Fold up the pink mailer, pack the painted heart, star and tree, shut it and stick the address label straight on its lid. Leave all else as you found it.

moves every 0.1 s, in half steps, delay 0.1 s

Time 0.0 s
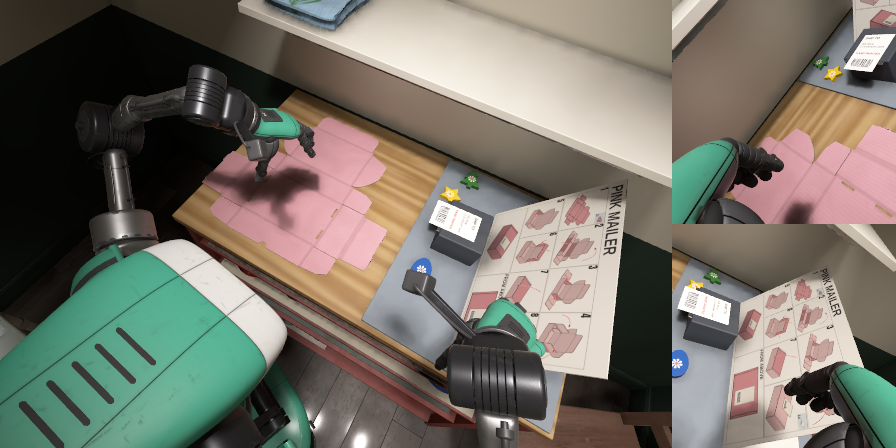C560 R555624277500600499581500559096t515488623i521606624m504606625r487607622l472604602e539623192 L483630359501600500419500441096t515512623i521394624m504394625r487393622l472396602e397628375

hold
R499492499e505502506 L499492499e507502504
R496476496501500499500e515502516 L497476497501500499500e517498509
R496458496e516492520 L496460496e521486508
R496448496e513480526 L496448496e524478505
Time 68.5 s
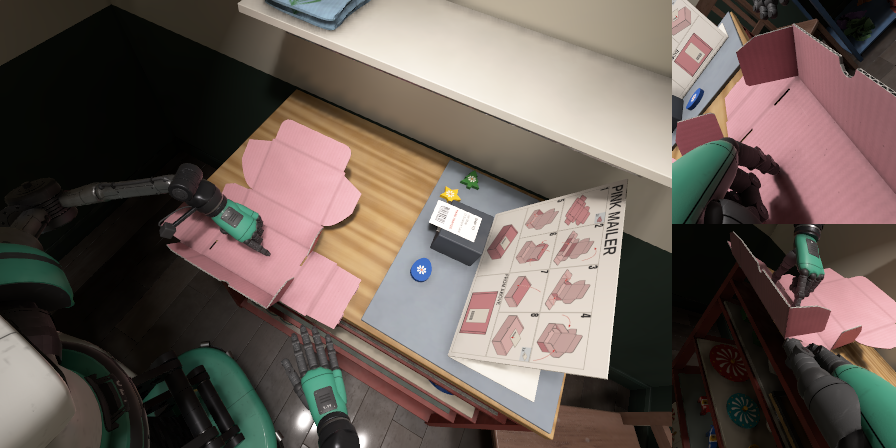C560 R499702268490594532473467591030t555604574i527644597m505654602r482645598l460624585e497635156 L456694349509599515414501550072t516512622i516395624m506456574r490460566l479461560e351664354

R530584497514506503500
R522574509507502502500
R521554522503500500500e523528533
R520530533 Lt502495501
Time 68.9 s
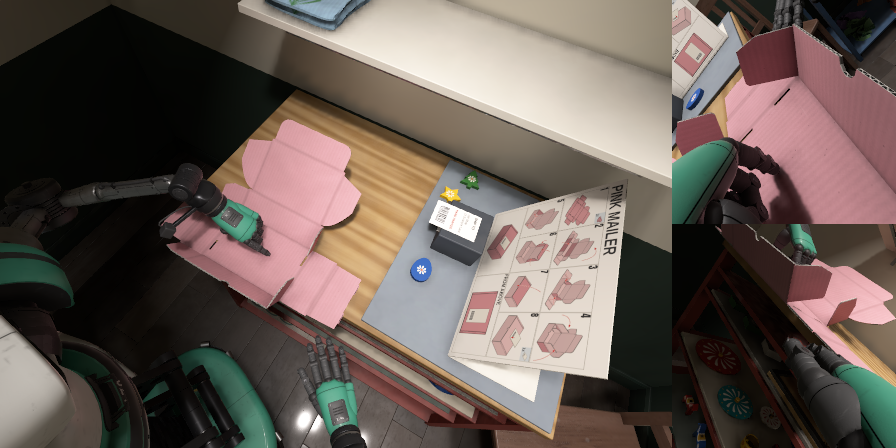C560 R504717269489592538476460589030t555604574i527644597m505654602r482645598l460624585e500641160 L456694349509599515414501550072t517512622i516395624m506456574r490460566l479461560e351664354

R520508539
R517498539 Li502514503
R519492537
R517480533503498500500 Li502514504
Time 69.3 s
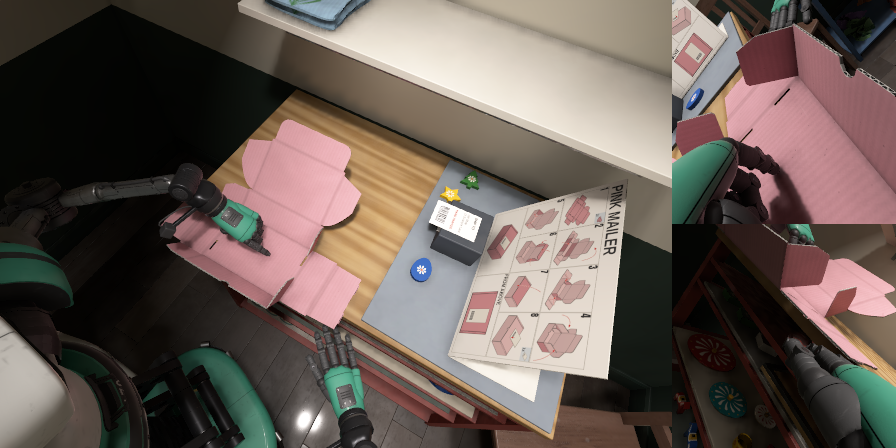C560 R509718277489592538476460589030t555604574i527644597m505654602r482645598l460624585e504644167 L456694349509599515414501551072t516512622i516395623m506456574r490460566l479461560e351663354

R516458523504496502500 Li502514504
R512440522507492502500
R512436527507490502500
R509440536506488503500e515490522
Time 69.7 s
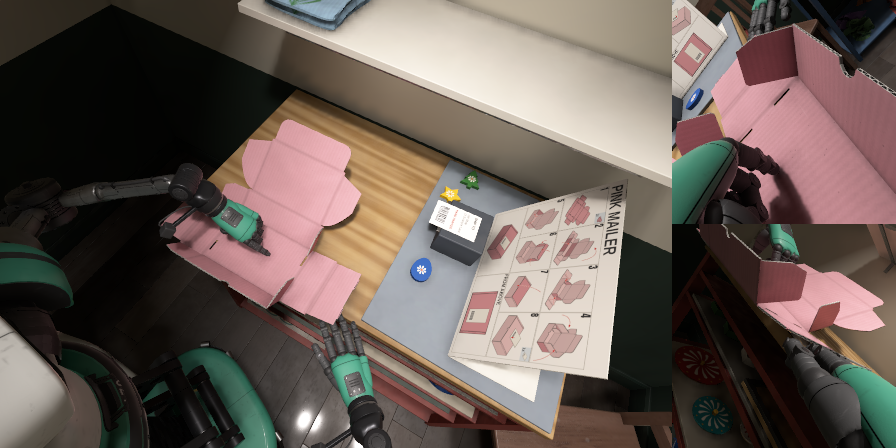C560 R511707282486590542472456585030t555604574i527643598m505653602r482645598l460624585e505643168 L456694349509599515414500551072t516512622i515395624m506456574r490460566l479461560e351663354

R504442540506486503500e518490527 Lt502495501
R497442544504484502500 Lt501495501
R489446546504484502500
R482448548503484503500
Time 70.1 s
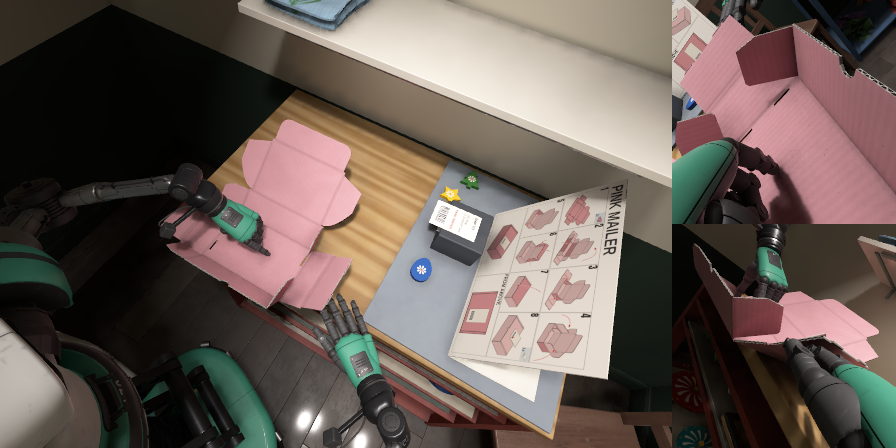C560 R511694290480588543463453580029t555604574i527642598m505654602r482645598l460624585e509642175 L456694349509599515414500551072t516512622i515395624m506456574r490460566l479461560e351663354

R476456547501484501500i500502497
R473464547501484501500
R469474549501484501500 Li502514503
R467480547501486501500e516498546
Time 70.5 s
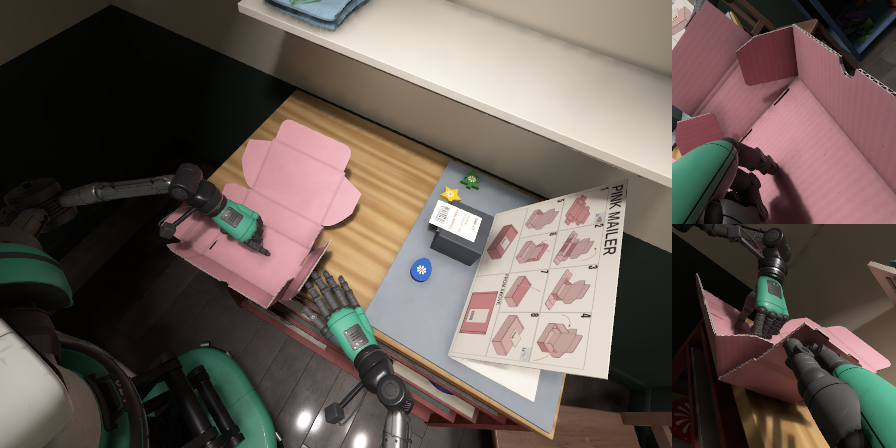C560 R504686300474588541454452575030t555604574i526643597m505654602r482645598l460624585e513642184 L456694349509599515414500551072t516512622i515395624m506456574r490460566l479461560e351663354

R467484547501486501500e514498547
R475488537501488501500e509500538
R487494521i500500501 Li502514504
hold
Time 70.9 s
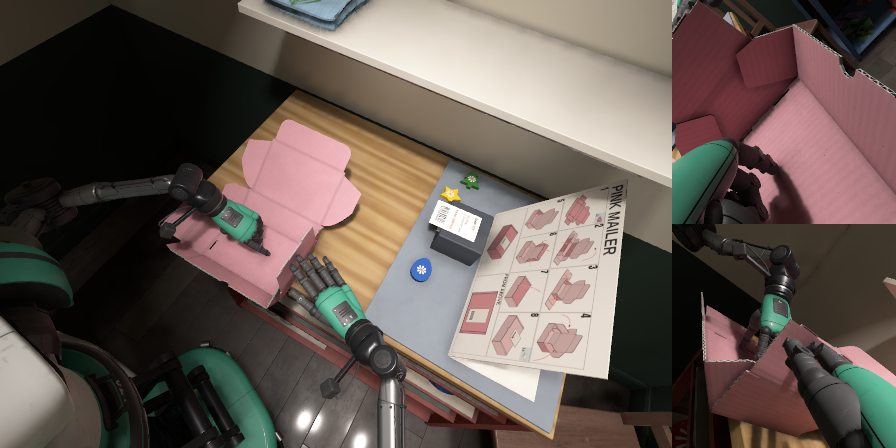C560 R499683307470587540449451570030t555604574i527645595m504653602r482645598l460624585e515642192 L456694349509599514414501551072t516512622i515395623m506456574r490460566l479461560e351663354

Ri500499501
Lt501495501
hold
hold
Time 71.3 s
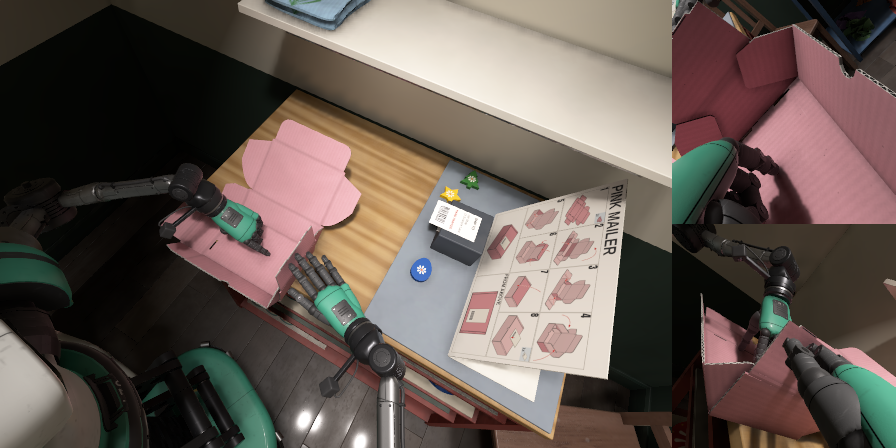C560 R499683307470587540449450570030t555604574i526643597m504653602r482645598l460624585e515642192 L456694349509599514414500551072t516512622i515395624m506456574r490460566l479461560e351663354

Rm501500500
hold
hold
Rm501499501
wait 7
R519510482499506499500
R538516459497512497500m501500500
R551512446496512496500
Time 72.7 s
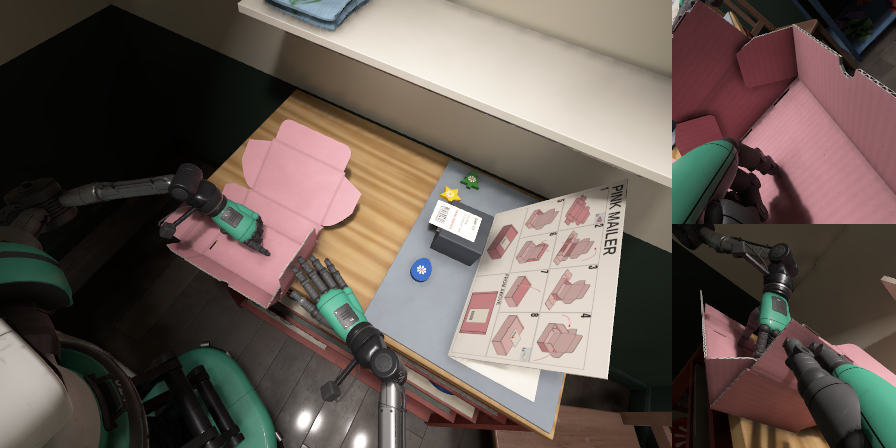C560 R503685303473587540452451573030t555604574i526644597m505653602r482645598l460624585e514642187 L456694349509599514414500551072t516512622i515395624m506456574r490460566l479461560e351663354

R558502448492508494500 Lt500495501
R572484451485498490500m499500500e499472482
R579464456479492487500e506464500 L497514503
R564436475485500484500e503460497 L500484503498498504500
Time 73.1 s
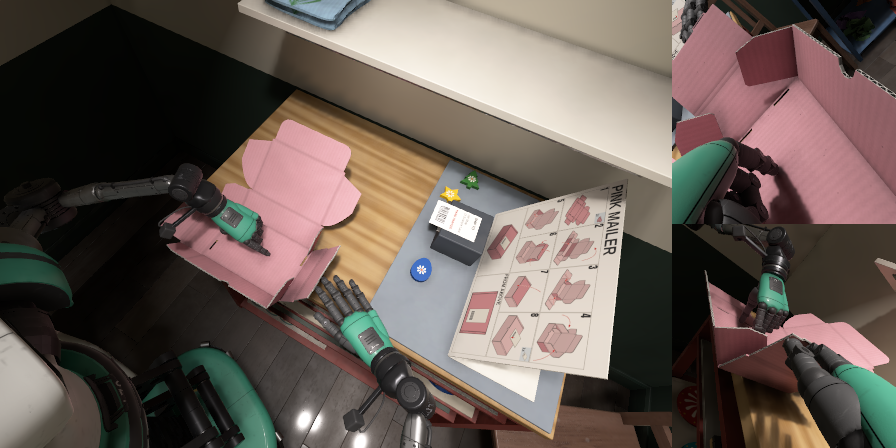C560 R517682291479592532449462577030t555604574i526643597m504653602r482645598l460624585e513637182 L456694349509599514414500550071t515512622i515395624m506456574r490460566l479461560e351664354

R538412497495512480500 L503446503501496504500
R507398519504524477500 L504416502503494503500t500501501i501505501
R485402531512530481500 L509408497501494501500t499503501i499491498
R482438525512520489500 L517412489500494500500t499503500i498487497
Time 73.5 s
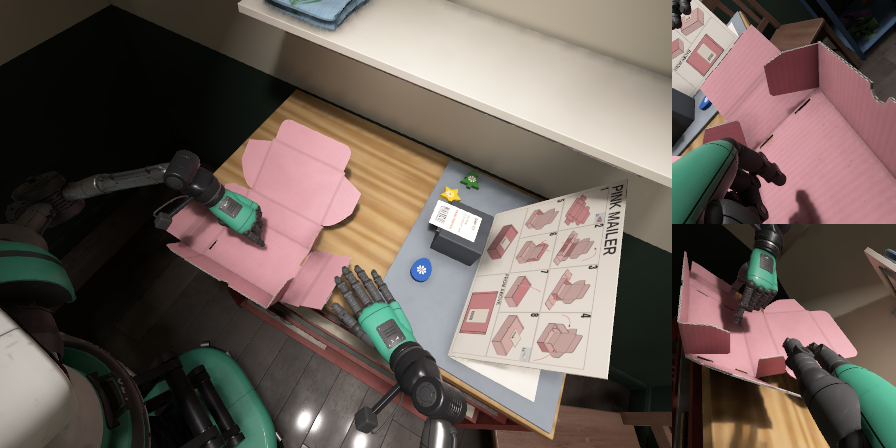C560 R522663294498594535457467584030t555604574i527643597m504653602r482645598l460624585e512629179 L457679349507599515412499547064t516510623i517405627m506456574r490460566l479461560e356661357

R494478511 L526416484501492499500t499502500
L533420480501490499500i499495498
L533426480500490497500t500501500
L520454486
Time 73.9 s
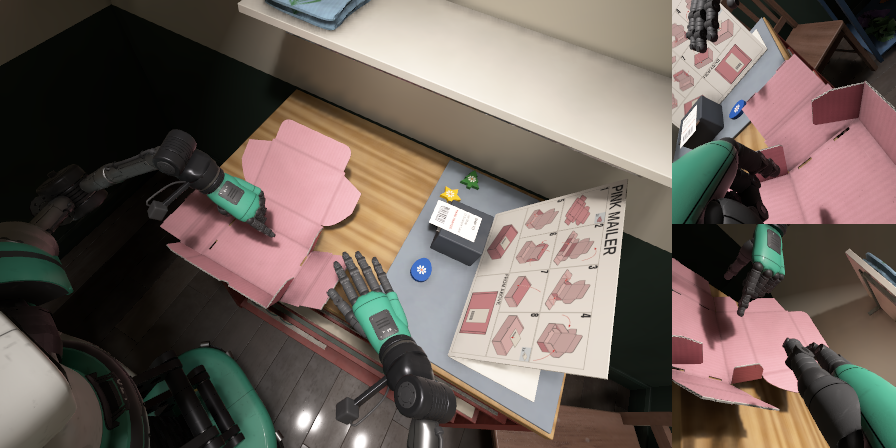C560 R521660296501593537459466585030t555604574i527643597m504653602r482645598l460624585e512629178 L463662345507598516409500541070t515512623i515397625m506456574r490460566l479461560e370659360

L506484495
hold
hold
hold
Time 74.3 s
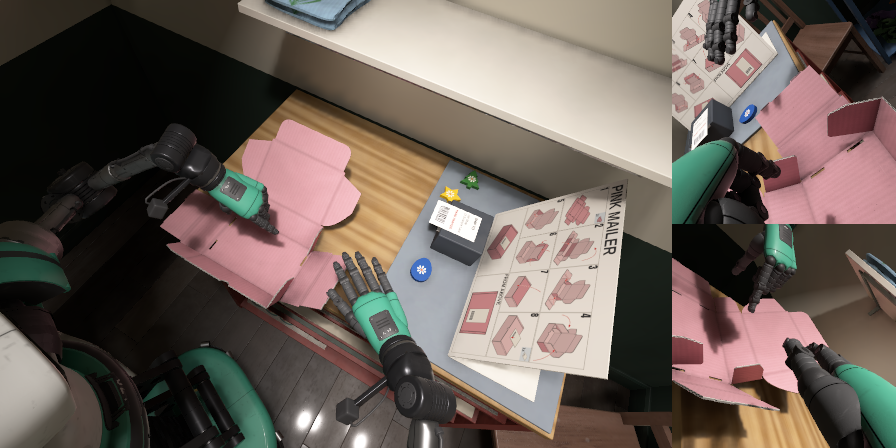C560 R521660296501593538459466584030t555604574i527643597m504653602r482645598l460624585e512629178 L464660344507598516409500541070t515512623i515398625m506456574r490460566l479461560e372659361

hold
R500500497
R500500497
R500500497499500499500
hold
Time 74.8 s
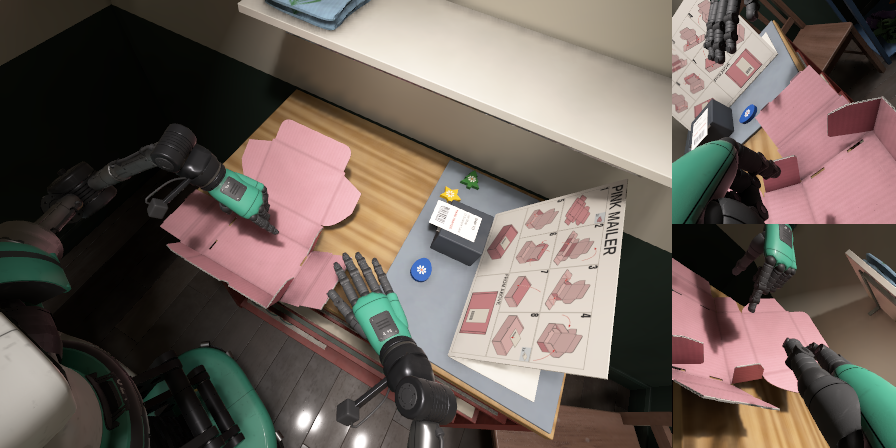C560 R521660295501593537458466585030t555604574i527643597m504653602r482645598l460624585e512629178 L464660344507598516409500541070t515512623i515398625m506456574r490460566l479461560e372659361

hold
hold
B499500503
B497499513
B494498527
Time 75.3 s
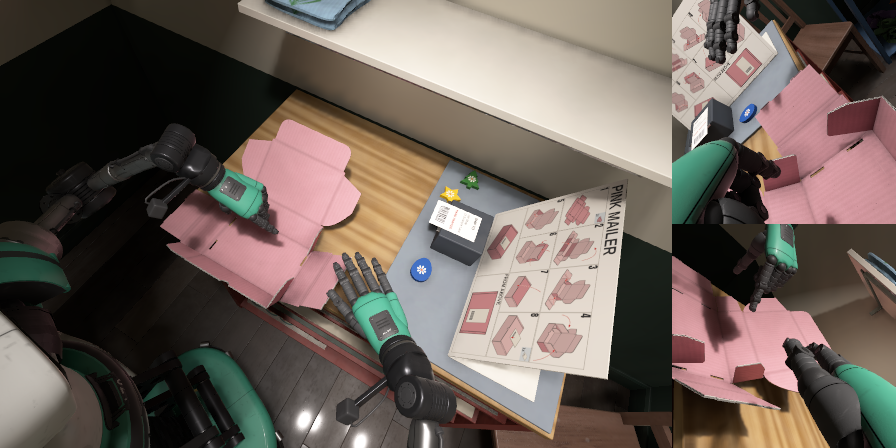C560 R520660297500593537457467584030t555604574i527643597m504653602r482645598l460624585e512629179 L462660345507599516408500539070t515512623i515398625m506456574r490460566l479461560e370659360

B491497542
B488496554
B486496563
B485495569
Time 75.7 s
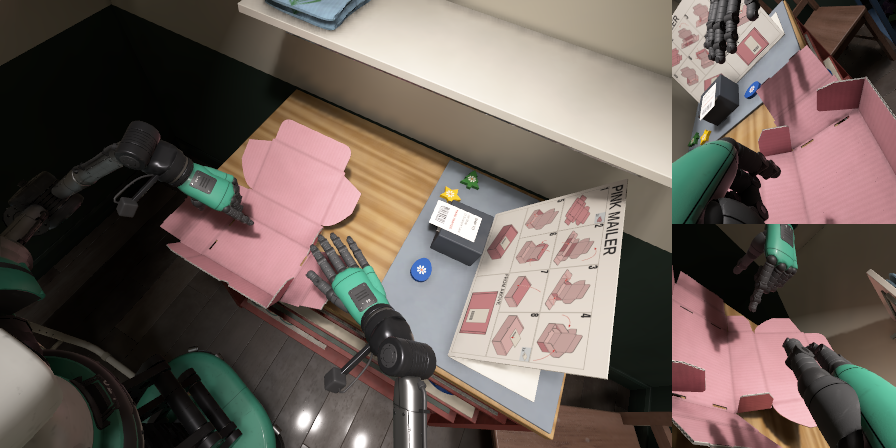C560 R508660310495593537445467577030t555604574i527643597m504653602r482645598l460624585e517629193 L443660349504599517403500525070t515512623i515398625m506456574r490460566l479461560e349659350

B484494574
B484494575
B484495573
B485495568
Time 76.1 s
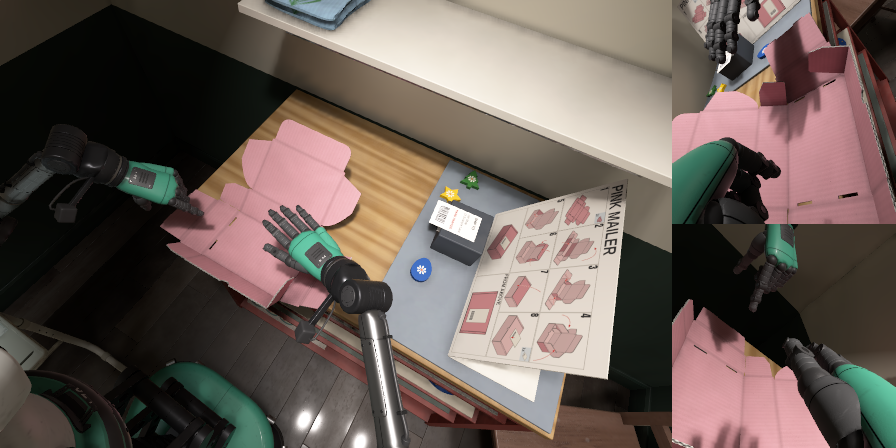C560 R486660326487593535430467563030t555604574i527643597m504653602r482645598l460624585e521629214 L415660350501598517400500503070t515512623i515398625m506456574r490460566l479461560e323659330

B487495560
B490496549
B492498537
B495499523
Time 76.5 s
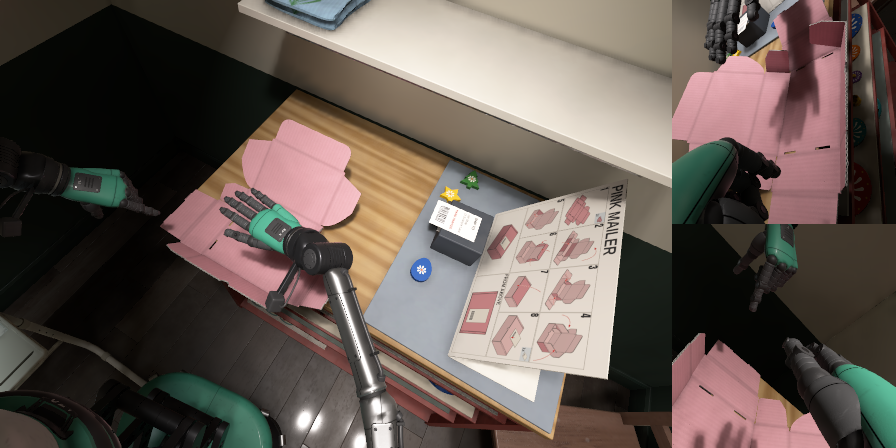C560 R470660334482593532421467551030t555604574i527643597m504653602r482645598l460624585e521629229 L395660347498598517401500488070t515512623i515398625m506456574r490460566l479461560e308659314

B498500510
hold
hold
hold
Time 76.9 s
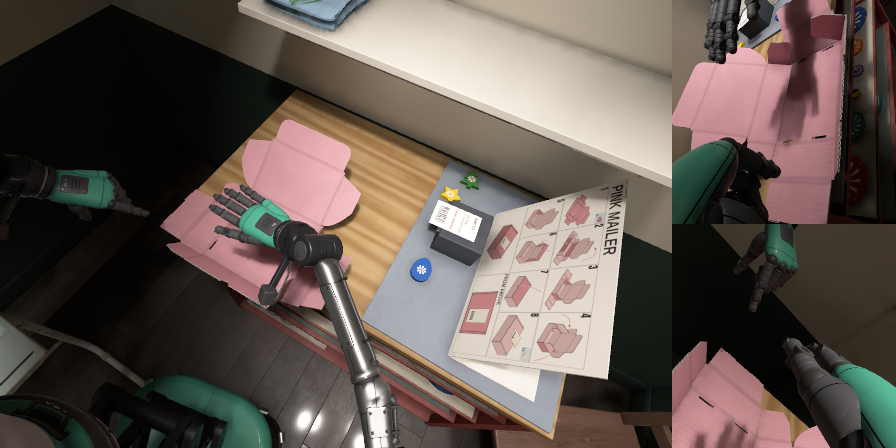C560 R468660335481593532420467550030t555604574i527643597m504653602r482645598l460624585e521629230 L393660347498598517401500486070t515512623i515398625m506456574r490460566l479461560e306659312

hold
hold
Rt505497501i500498503
Rt520478513i499489511m501493507r500489510l500497503
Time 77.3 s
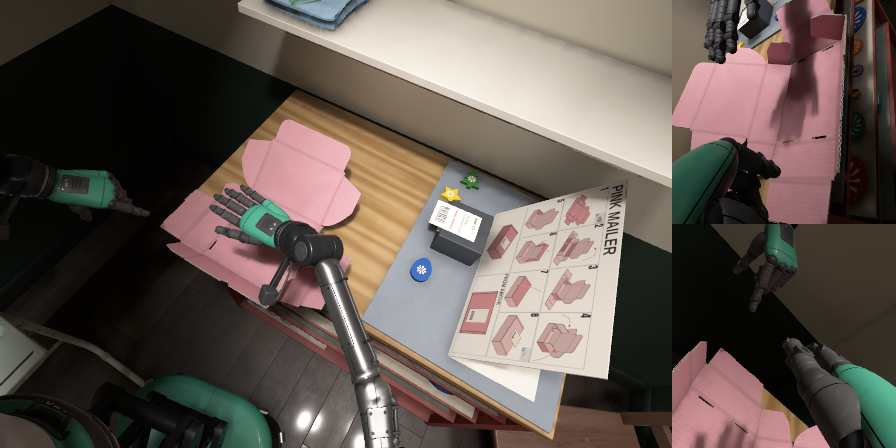C560 R467660335481593532420467550030t556603575i527643597m504653602r482645598l460624585e521629230 L393660347498598517401500487070t515512623i515398625m506456574r490460566l479461560e306659312

Rt521449532i498477520m501479516r502448523l503474517
Rt497422544i498470522m502462520r506407502l512434512
Rt452409538i499479514m502462515r507412462l517422481
Rt445434521i499486508m501475507r505449446l513444460
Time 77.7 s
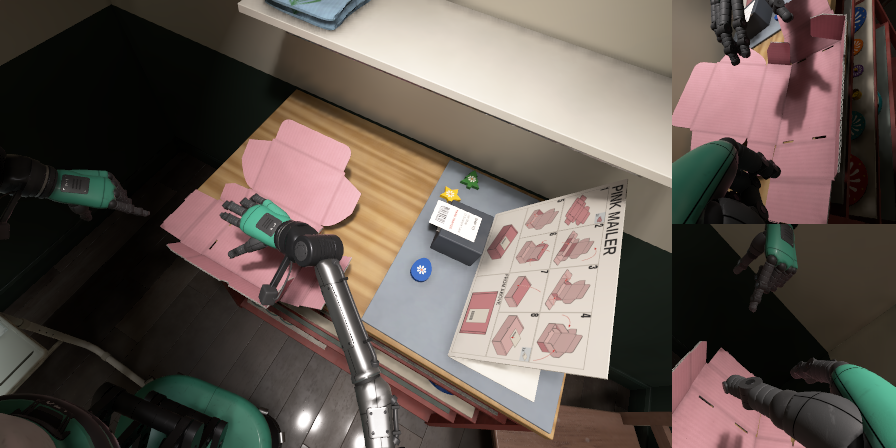C560 R468660335481593532420467550072t561529620i524615620m506617623r488553603l469558598e521629230 L393660347498598517401500487070t515512623i515398625m506456574r490460566l479461560e306659312

Rt457463504i499491504m500489502r502487463l508481465
Rt480482497l504498483
Rt491491497l502501493
Rl502500497
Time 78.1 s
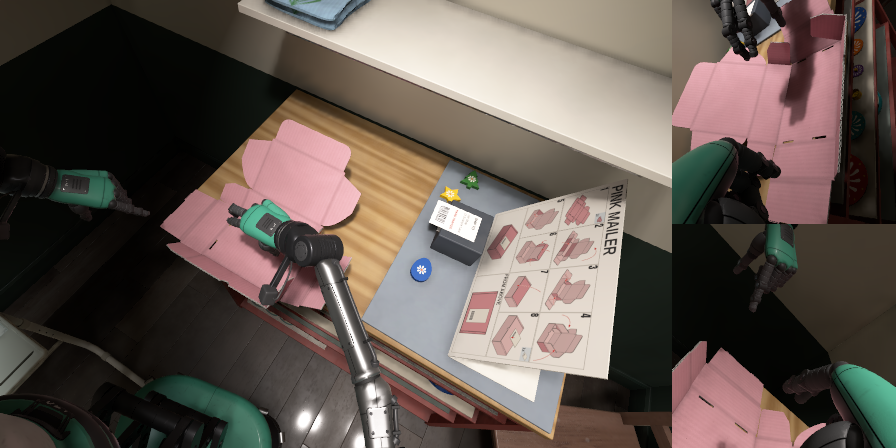C560 R468660335481593532420467550096t517489624i524606624m506606625r490540566l478539561e521629230 L393660347498598517401500487070t515512623i515398625m506456574r490460566l479461560e306659312

hold
hold
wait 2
Lt504498501i500495498
Lt530480502i502486494m499500513r500500502
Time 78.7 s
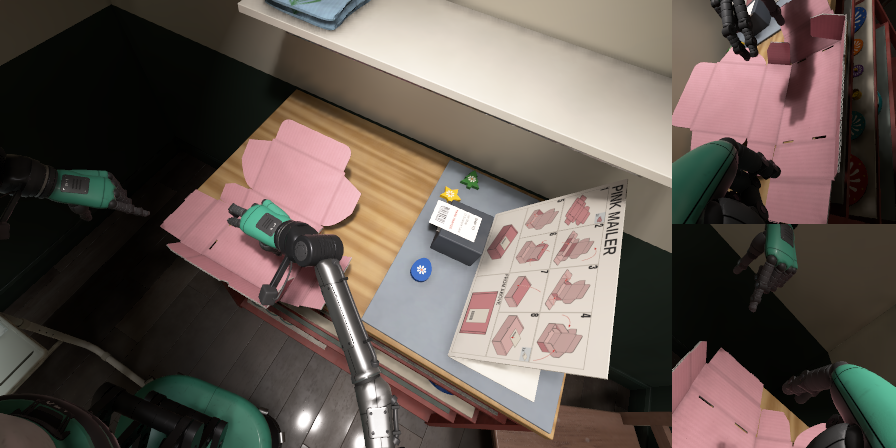C560 R468660335481593532420467550096t516488623i524606624m506606625r490540566l479539560e521629230 L393660347498598517401500487070t516512623i515398625m506456574r490460566l479461560e306659312

Lt555449491i507469483m498478542r499493531l500501511
Lt555422471i509464476m497427547r494454554l493483538
Lt522411454i509471477m499397516r494409537l483445541
Lt487429459m500417489r496406504l479422516
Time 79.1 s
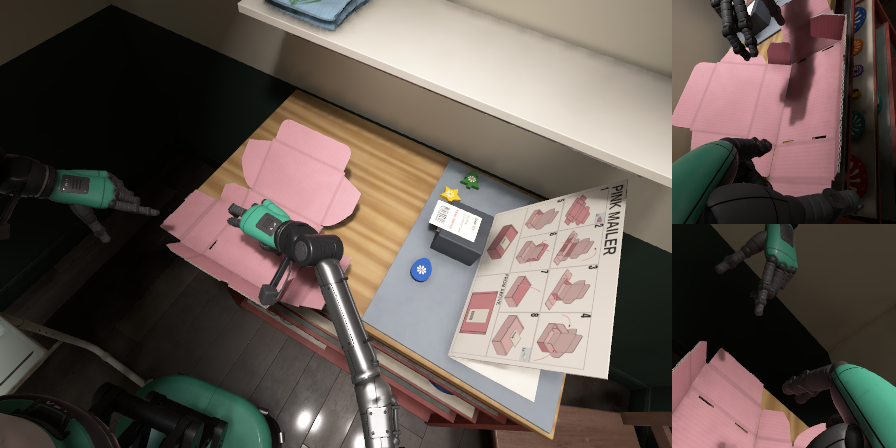C560 R468660335481593532420467550096t516488623i524606624m506606625r490540566l479539560e521629230 L393660347498598517401500486045t580437599i524365606m503391626r488418621l473445598e306659312

Lt477459475m501460480r495443483l486434489
Lt485484490i501495494m501489491l493467481
Lt493495498i501496496m500494495r498492492l502491493
Lm500495495r499493493l501496496
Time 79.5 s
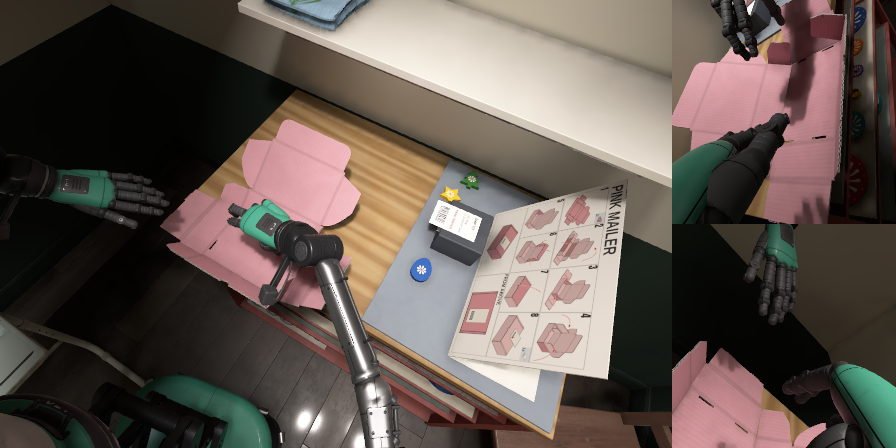C560 R468660335481593532420467550096t516488623i524606624m506606625r490540566l479539560e521629230 L393660347498598517401500487028t558397574i526359600m504350605r483360603l458380587e306659312

Li501497496
Li500498497l500498498
Li500499499
hold
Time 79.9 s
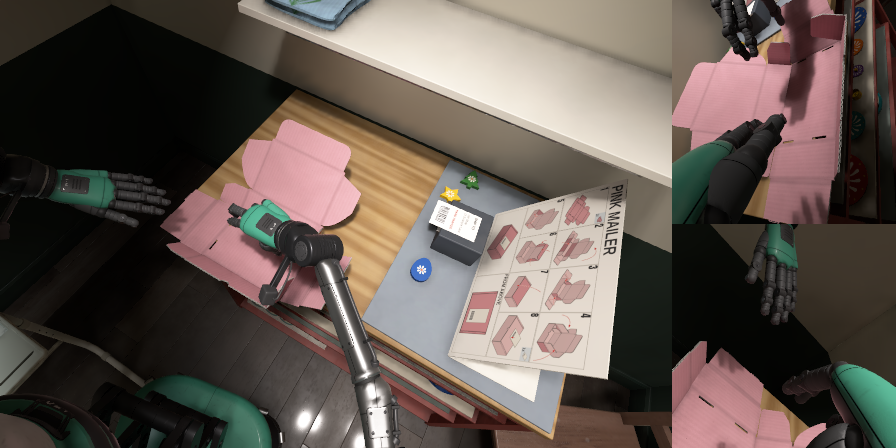C560 R468660335481593532420467550096t516488623i524606624m506606625r490540566l479539560e521629230 L393660347498598517401500487030t556396575i527356596m504347602r482355597l460377585e306659312

Li500501501
hold
hold
hold
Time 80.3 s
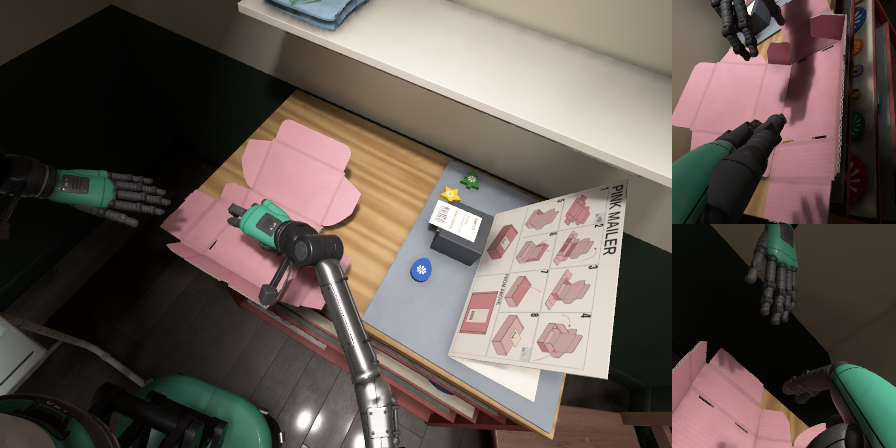C560 R468660335481593532420467550096t516488623i524606624m506606625r490540566l479539560e521629230 L393660347498598517401500487030t556396575i527357597m504347602r482355597l460377585e306659312

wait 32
Le492488500
Le475464499
Le466448499
Le466446496
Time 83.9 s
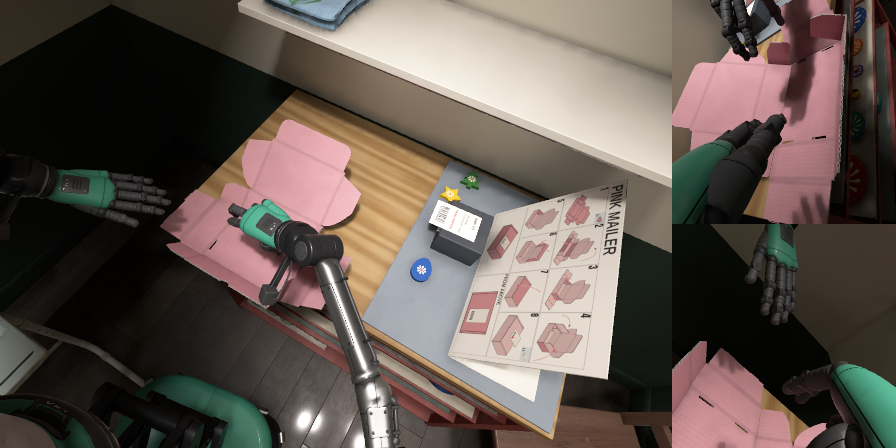C560 R468660335481593532420467550096t516488623i524606624m506606625r490540566l479539560e521629230 L393660347497598517401500487030t556396575i527357597m504347602r482355597l460377585e302652312

Le470448495
Le475450494
Le485462495
hold
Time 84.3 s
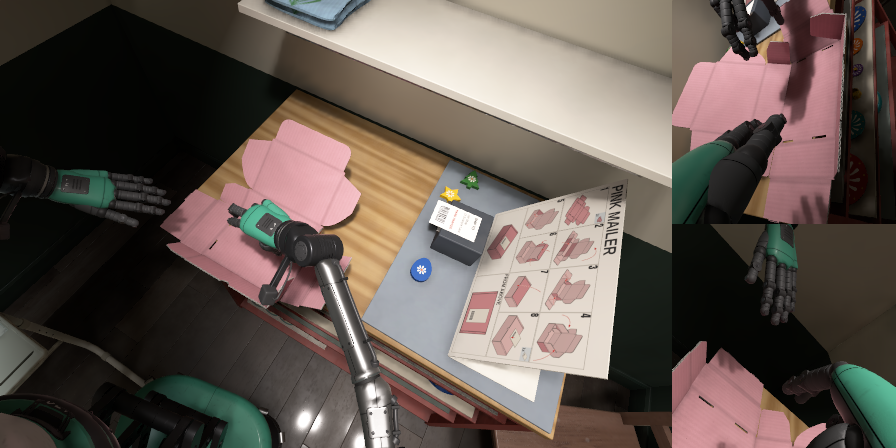C560 R468660335481593532420467550096t516488623i524606624m506606625r490540566l479539560e521629230 L393660347497598517401500487030t556396575i527357597m504347602r482355597l460377585e297642311

hold
hold
hold
hold
hold
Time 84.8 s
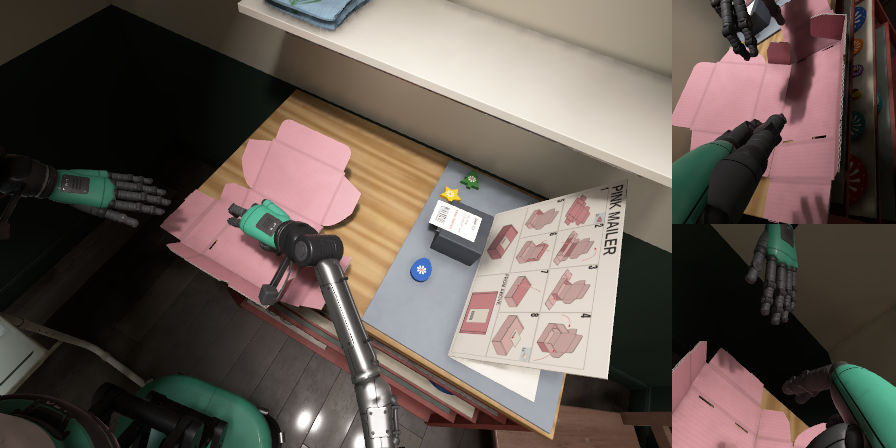C560 R468660335481593532420467550096t516488623i524606624m506606625r490540566l479539560e521629230 L393660347498598517401500487030t556396575i527357597m504347602r482355597l460377585e297642311

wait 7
R507530513488500484500 L479532547490510498500
R513564523478500468500 L460564595482522495500
R512582530477500467500 L458582619479526492500
R511582526481500471500 L471584615483524491500
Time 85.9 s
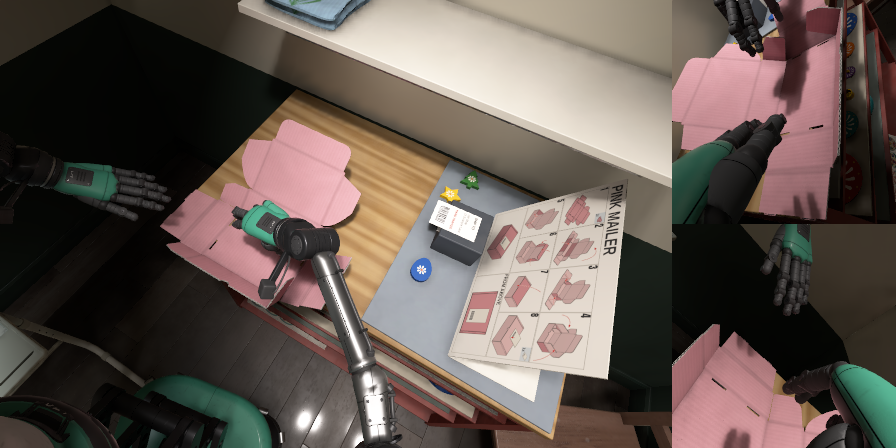C560 R470669337495597522416484552096t516488623i524606624m506606625r490540566l479539560e519628239 L388668359501600509400502497030t556396575i527357597m504347602r482355597l460377585e300647312

R510582513486500480500e489504535 L503580599492516486500
R507580504493500490500e492512524 L533578582501510480500
R503574500e497520508 L553572571506504478500
R500568500e498522504 L563568564508500476500
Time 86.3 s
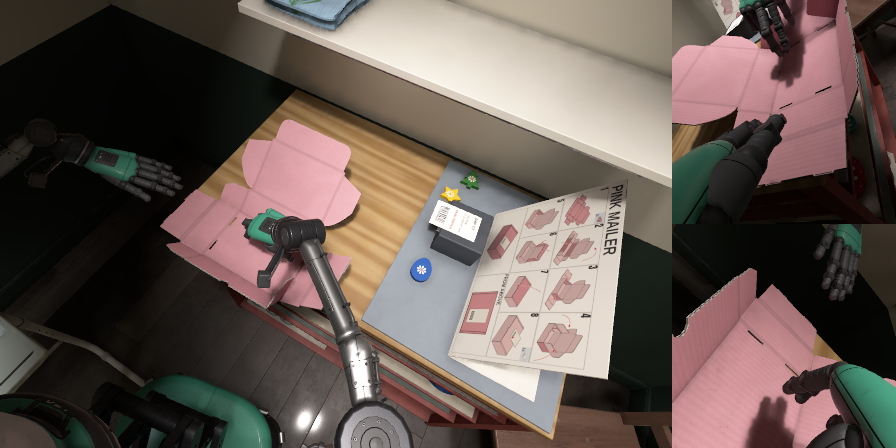C560 R472687340507599514415499553096t516488623i523606624m506606625r490540566l479539560e517631245 L391686379514599502401514508030t556396575i527357597m504347602r482355597l460377585e313655318

R500552500 L569566562509498475500
R500534500 L569566562509498475500
R500514500 L566558559511500476500
Rt499501501 L562554554509500478500
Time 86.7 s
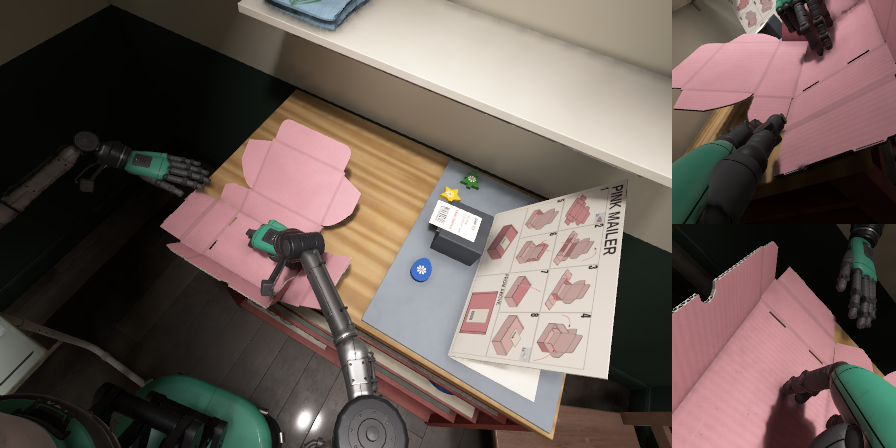C560 R472695340507599514415498553096t516487622i523606624m506606625r490540566l479539560e517633245 L405700393532594507405532508030t556396575i527357597m504347602r482355597l460377585e332662322

L548542542506498483500
Rt500502501 L526520522504498493500
R503512497i501500500m501501501 L507502507
Rt499503501
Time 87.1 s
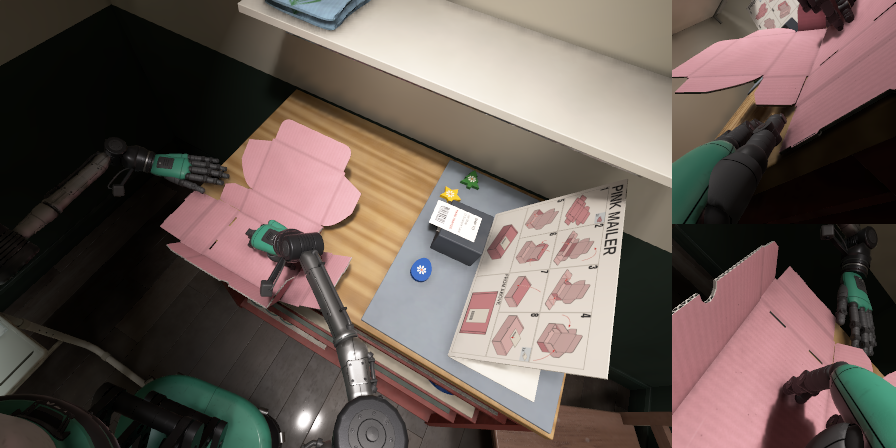C560 R472695340507599515415498553096t515487623i523606624m506606625r490540566l479539560e517633245 L414707400541591510409540509030t556396575i527357597m504347602r482355597l460377585e344661323

hold
R501514499497500500500 L517502498
R501520499 L541504491
R501522499497500497500 L546494479498500504500e501502499
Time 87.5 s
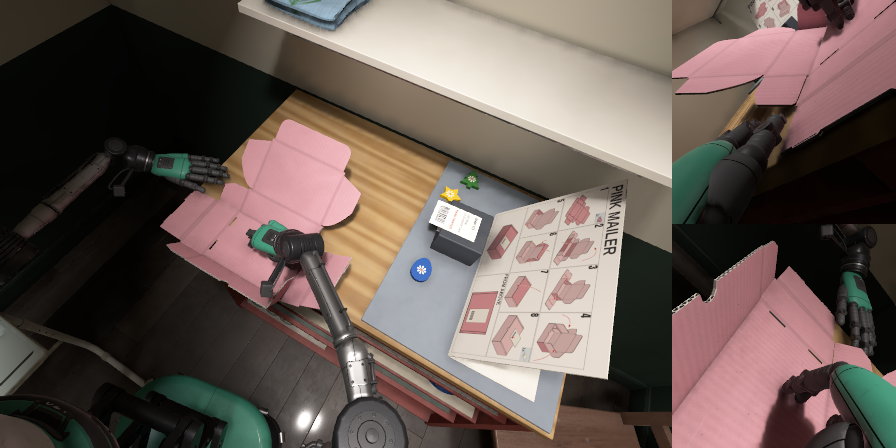C560 R472695340507599515415498553096t515487623i524606624m506606625r490540566l479539560e517633245 L416707399541591511409540509030t556396575i527357597m504347602r482355597l460377585e345661323

L528476468495500513500e470500498
L503460459491500520500e446494498
Rm500500501 L489452450488498522500
L485448443488496525500
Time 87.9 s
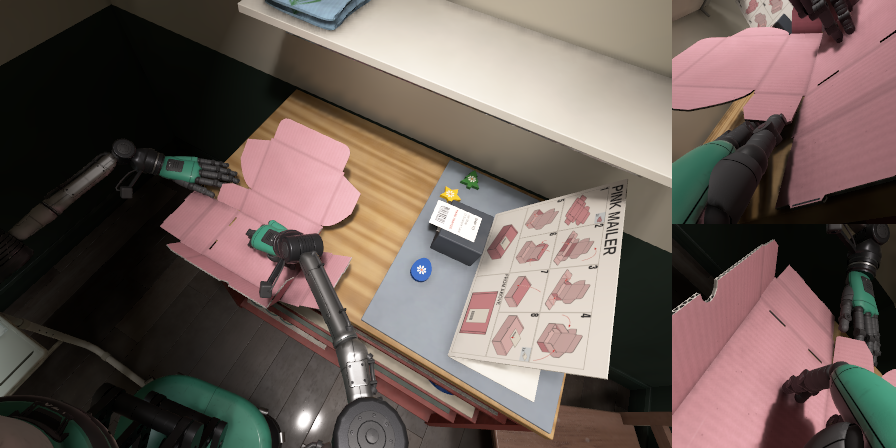C560 R472695340508599515416498553096t515487623i524606624m507607625r490540566l479539560e517633245 L419701391531595507405531507030t556396575i526357597m504347602r482355597l460377585e336660323

Rm500500501 L488450437488492528500i501499499
Ri499500500 L498456436489492527500
Rt500503501 L512462440492494521500
L527466444495492518500i501499498
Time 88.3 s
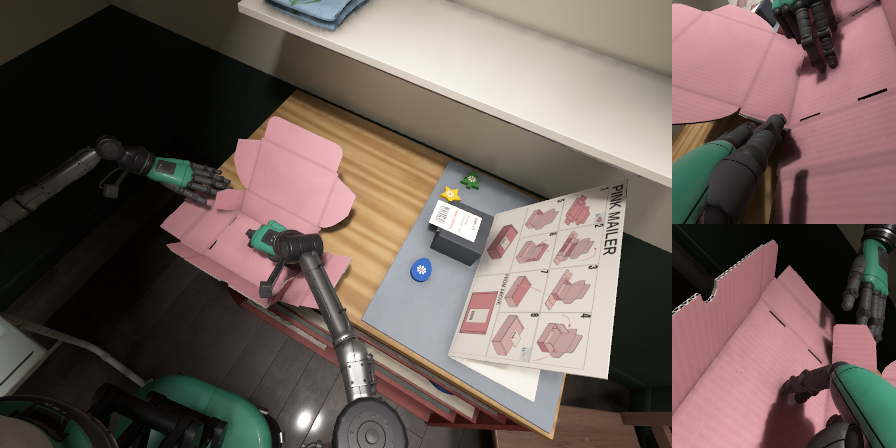C560 R472695340508599515415498553096t515487623i524606624m506606625r490540566l479539560e517633245 L417691377512599501401512500030t556396575i526357598m504347602r482355597l460377585e327656323

L537474446498486518500i502499498
Ri500499500 L548484446498478518500
L557496449497470520500e529482514
Rt501503501 L561506454497462520500i500500501e543484514
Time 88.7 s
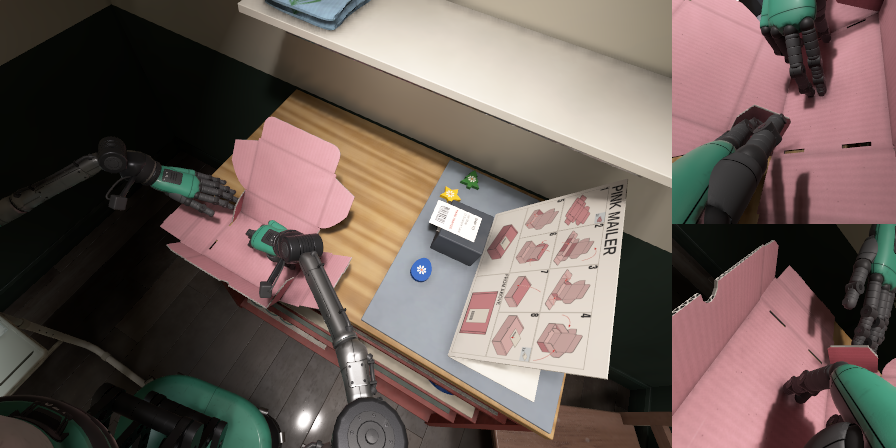C560 R472695340508599515415498553096t515487623i523606624m506606625r490540566l479539560e517633245 L424686365498600500401498487030t556396575i528356596m503347602r482355597l460377585e330652325

L562514458495456518500i499500501m502499500e552490511
L548514472495462513500i499501501
L524510488497480506500
Ri501498500 L493498510500506497500m501500499
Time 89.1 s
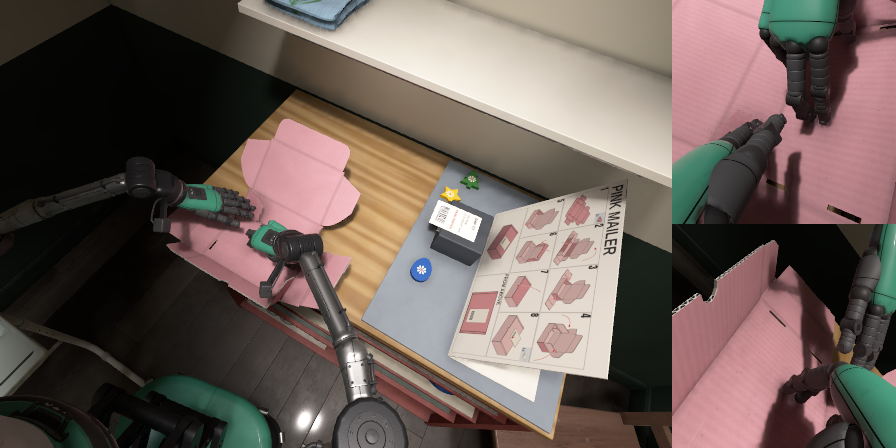C560 R472695340508599515415498553096t515487623i523606624m506607625r490540566l479539560e517633245 L435688357488599495409487461030t556396575i527357597m505346602r482355597l460377585e339651327

Ri500496501 L462490530502532490500
Rt501504501i500495501 L445488544503544483500
Ri500495502m500500502 L442492549502542482500m499500500
Ri500494502 L445500549502534482500
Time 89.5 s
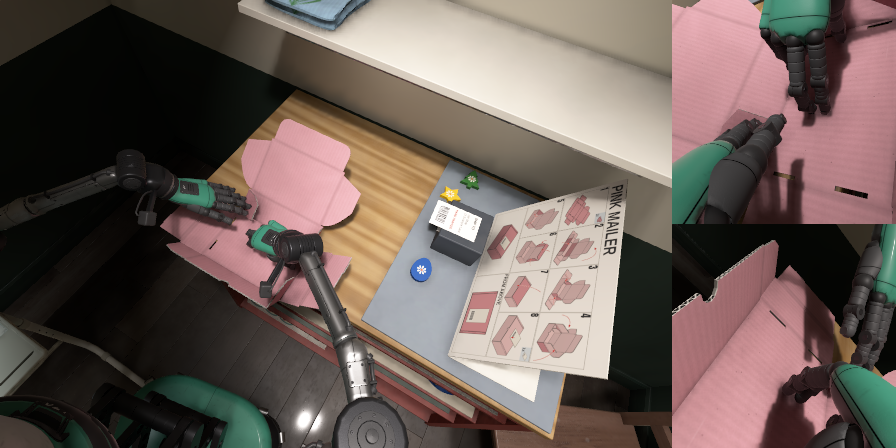C560 R472695340508599515415498553096t515487623i524604624m506606625r490540566l479539560e517633245 L427686363495600499402495482030t556396575i527357597m505346601r482355597l460377585e330652325

Ri500492502 L449504548502526484500
Ri500492502m500500501 L461508537500516489500
Ri500492502 L481506521
Rt501505501i500491502m500501500 L496502507500502500500
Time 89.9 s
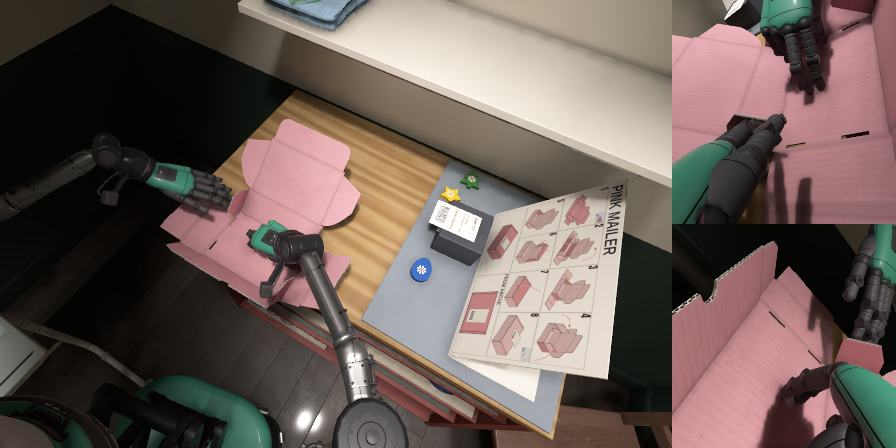C560 R472695340507599516415498553096t515487623i524601625m506606626r490540566l479539560e517633245 L418687371506600500400506498030t556396575i527357597m505346601r482355597l460377585e325654323

hold
hold
Rt501506501i499490502
Rt501505501m500501500
Rm500501499 L503504506
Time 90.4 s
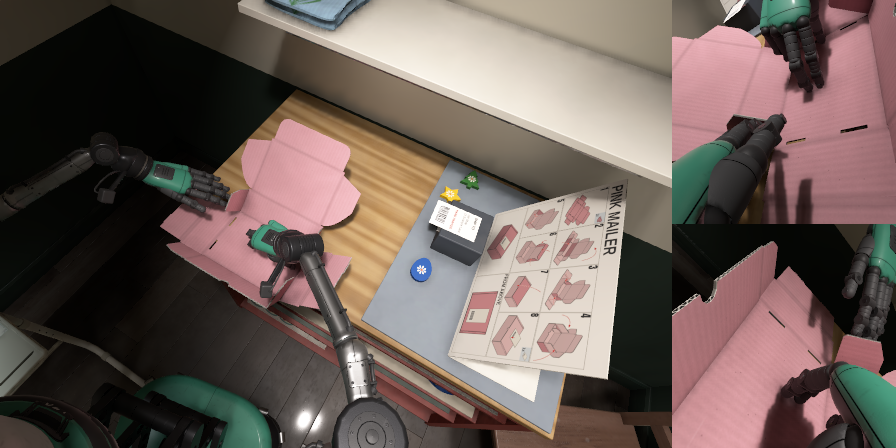C560 R472695340507599515415498553096t515488622i523601625m506606626r490540566l479539560e517633245 L417686371506600501400506498030t556396575i527357597m505346601r482355597l460377585e325654323

hold
hold
Rt502504501i500490502
hold
Rm500499500
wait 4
Rt502504501
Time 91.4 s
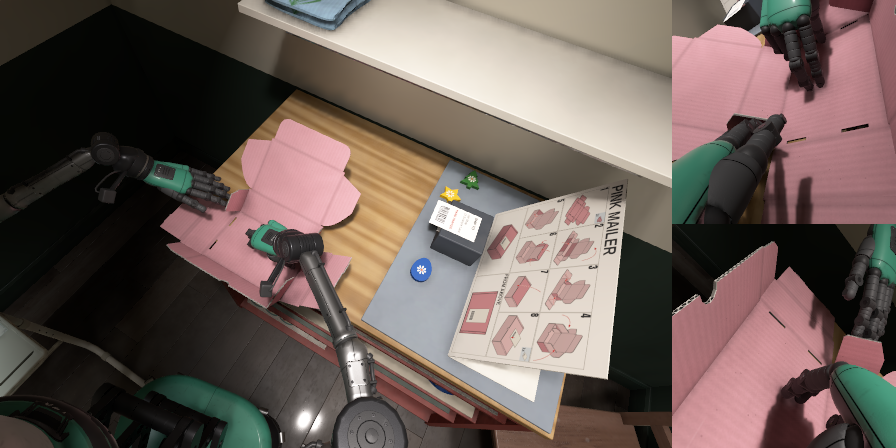C560 R472695340507599515415498553096t515488622i523601625m506606625r490540566l479539560e517633245 L417687371506600501400506498030t556396575i527357597m505346601r482355597l460377585e326654324

hold
hold
Ri501490502
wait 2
L501482504
L498448504
L486434483497494503500
L470448448494484505500e447474490
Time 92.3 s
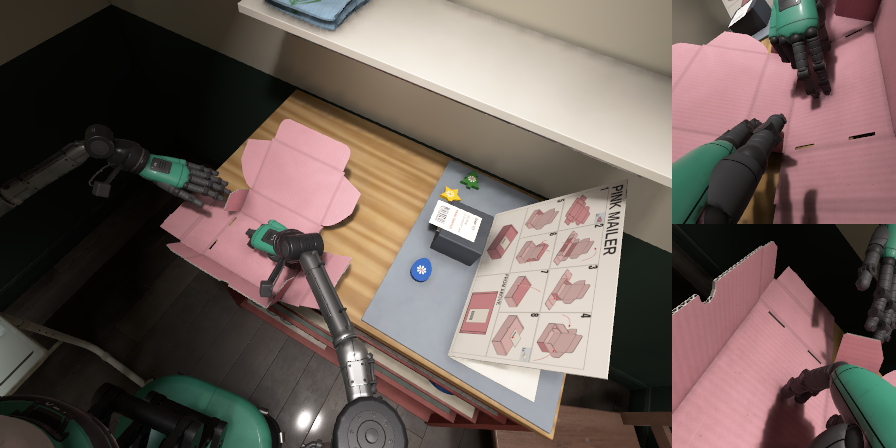C560 R472695340507599515415498553096t515488622i524601625m506606625r490540566l479539560e517633245 L416678370505600500400505497030t556396575i527357597m505346601r482355597l460377585e324650324

L457474417493476510500
Ri500490502 L448496395490470512500
L447510385487466512500
L448512384487466512500
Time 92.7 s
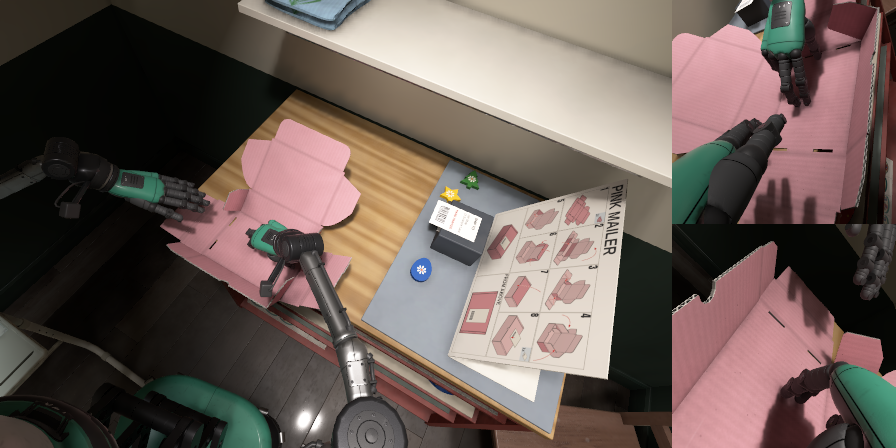C560 R472695340507599515415498553096t515488623i524601625m506606625r490540566l479539560e517633245 L405675349498600495403497476030t556396575i527357597m505346601r482355597l460377585e307647317

Ri500490502 L450512382488466514500
L453512383488466514500
L461524400490470512500
L471544428490478510500
